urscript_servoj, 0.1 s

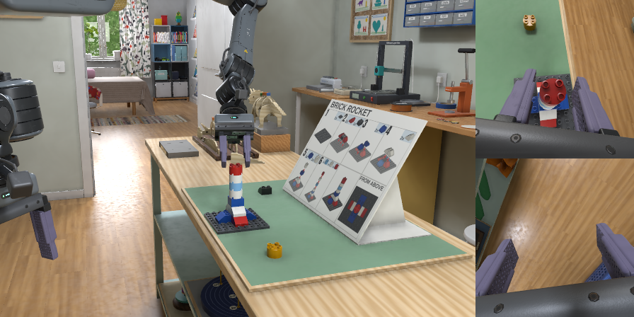R joints 20 -2 8 75 44 -92 116, 532 -311 933, 7 10 -99, 22 -97 -8, 94. L joints 42 73 -99 114 6 -13 -123, 392 250 963, 54 -47 -69, -66 -75 -1, 44. Torso joints 612. Base. Camera 1183 -525 1235, -69 68 -23, 70 71 0
servoj([0.3506, -0.0398, 0.1440, 1.3123, 0.7726, -1.6057, 2.0236]) # right
rq_move(0) # right
servoj([0.7306, 1.2744, -1.7344, 1.9921, 0.1020, -0.2204, -2.1477]) # left
rq_move(134) # left
set_torso([0.612])
set_base([0.000, 0.000, 0.0000])

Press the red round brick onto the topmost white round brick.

servoj([0.3496, -0.0401, 0.1439, 1.3129, 0.7728, -1.6054, 2.0235]) # right
servoj([0.7553, 1.3477, -1.7159, 2.1023, 0.0448, -0.2672, -2.1323]) # left
rq_move(31) # left
